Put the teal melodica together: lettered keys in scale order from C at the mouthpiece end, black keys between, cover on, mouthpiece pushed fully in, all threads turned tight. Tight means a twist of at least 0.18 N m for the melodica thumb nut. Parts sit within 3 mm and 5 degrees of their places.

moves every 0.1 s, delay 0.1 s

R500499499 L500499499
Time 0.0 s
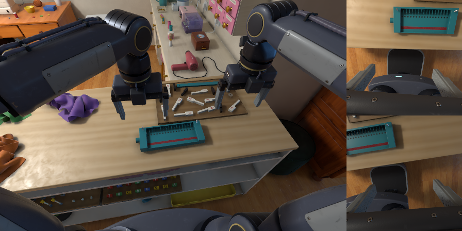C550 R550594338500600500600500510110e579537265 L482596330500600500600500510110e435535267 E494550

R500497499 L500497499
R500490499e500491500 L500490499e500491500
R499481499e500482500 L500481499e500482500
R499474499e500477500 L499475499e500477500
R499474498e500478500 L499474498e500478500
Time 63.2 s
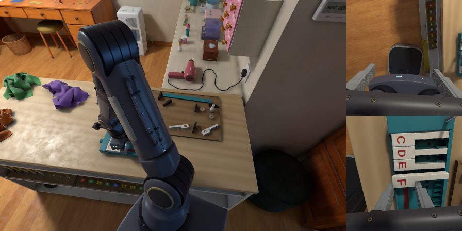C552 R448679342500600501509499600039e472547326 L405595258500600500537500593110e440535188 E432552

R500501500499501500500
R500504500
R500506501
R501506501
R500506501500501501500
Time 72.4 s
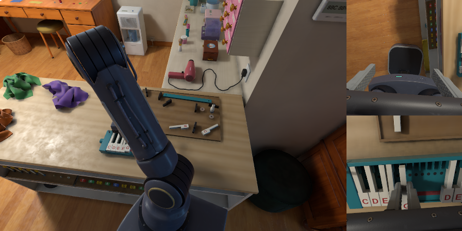C552 R451680351498600492599501490009e465550326 L405595258500600500537500593110e440535188 E432552

R500506501500502500500
R500505501501504500500
R500507500
R500509500
R500505500
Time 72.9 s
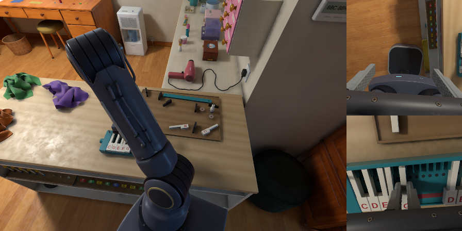C552 R451683352498600492599501487009e463553328 L405595258500600500537500593110e439535188 E432552

hold
hold
R500500499500500501510
R500500499500500501507
R500500499501500500500
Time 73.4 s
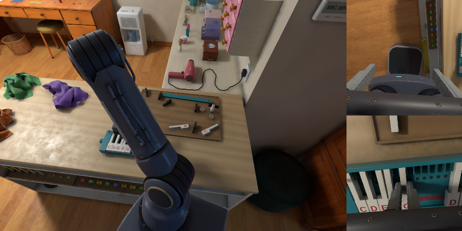C552 R451684352498600491599500486009e463554329 L405595258500600500537500593110e439535188 E432552

hold
hold
hold
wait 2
R501486500e503491490
R505472500500501500500e511482482
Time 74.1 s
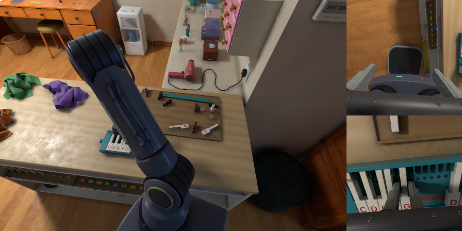C552 R451685352498600492599500486016e463554328 L405595258500600500537500593110e440535188 E432552

R519465503500505500500
R537470507501510500504
R553481511501514500500
R560493512501515499500
R564499513501516499500
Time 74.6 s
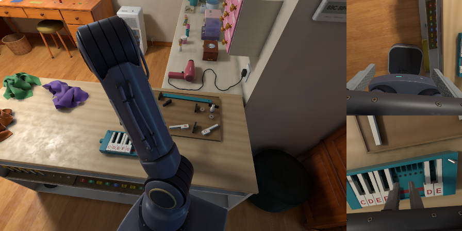C552 R461672354497600493597501477016e476544323 L405595258500600500537500593110e440535188 E432552

R563500513502517499500
R563500513502518499500
R564500513501518498500
R564499513501518498500
R563499513502518499500
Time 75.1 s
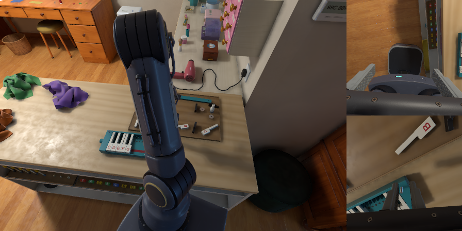C552 R496671362497600496584501446020e489544328 L405595258500600500537500593110e439535188 E432552

R563499513502518499500
R564500513501518498500
R563500513501516498500
R562500513501515498500
R558501511501514499500
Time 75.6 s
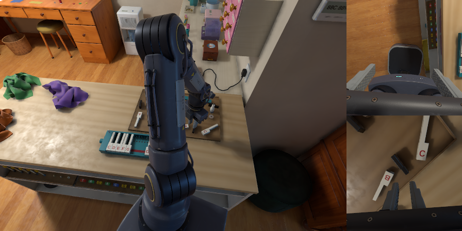C552 R529671369498600499563500423020e498549338 L405595258500600500537500593110e439535188 E432552

R550504509501511499500
R534509506501507499500
R520513503500504499500
R509510501
hold
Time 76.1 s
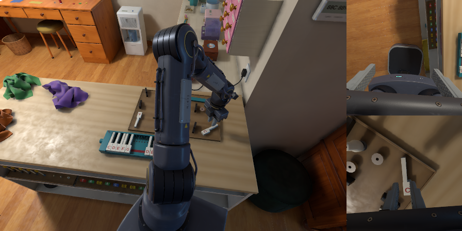C552 R551675374500600500549500413020e504559348 L405595258500600500537500593110e439535188 E432552

R500500499501500500500
hold
R500499499
R500500499
R500509499
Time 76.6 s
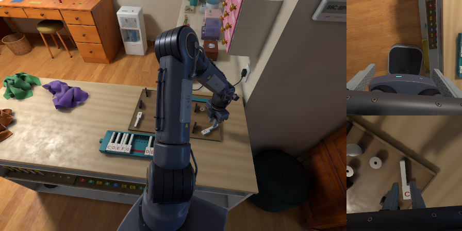C552 R552676374500600500548500412020e505560349 L405595258500600500537500593110e439535188 E432552

R500518499e500514512
R501521500e500516513
R501518500e502513510
R501513499e503509506
R500509499e502506504
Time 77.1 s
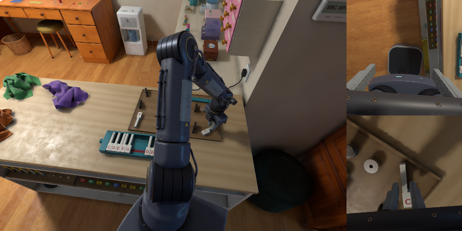C552 R552683374500600500548500412020e506566353 L405595258500600500537500593110e439535188 E432552

R500505499e501503502
R500501499
hold
R500499499500500499480
R500499499
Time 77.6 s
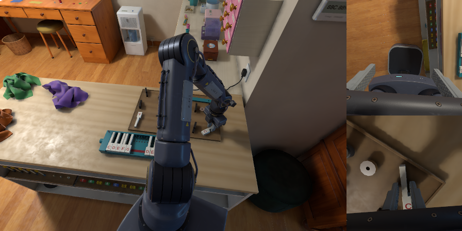C552 R552687374500600500548500413020e507567355 L405595258500600500537500593110e439535188 E432552

hold
hold
hold
hold
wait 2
R500485499
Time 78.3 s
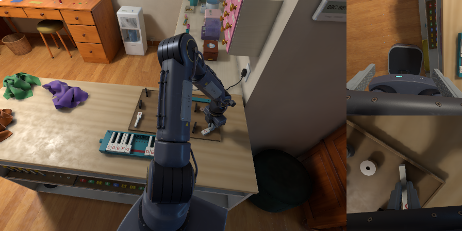C552 R552687374501600500548500413009e506567355 L405595258500600500537500593110e439535188 E432552

R498469498
R488456495500496501500
R474456491500491500500
R456470486500486500500
R443489482500483500500
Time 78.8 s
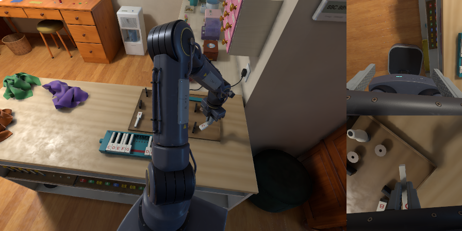C552 R546672372500600500554500416009e502555344 L405595258500600500537500593110e439535188 E432552

R436499480499481500500
R434500480499480500500
R435499480500479500500
R435499480500478500500
R435499479500478500500
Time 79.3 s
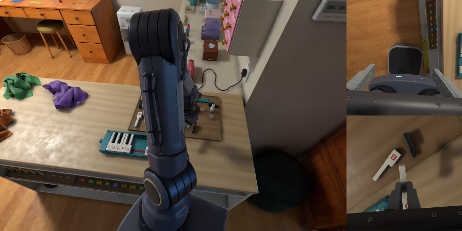C552 R511669362501600500581499442009e495543328 L405595258500600500537500593110e439535188 E432552

R436500480500479501500
R435499480500479501500
R437500480500481501500
R441506481500483500500
R453514485500486500500
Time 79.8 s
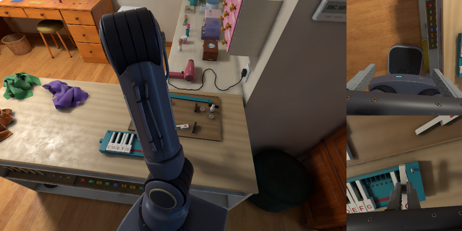C552 R478669352501600501597499474009e485540320 L405595258500600500537500593110e439535188 E432552

R469521491500491501500
R486523495499496501500
R497515498
R500506500
hold
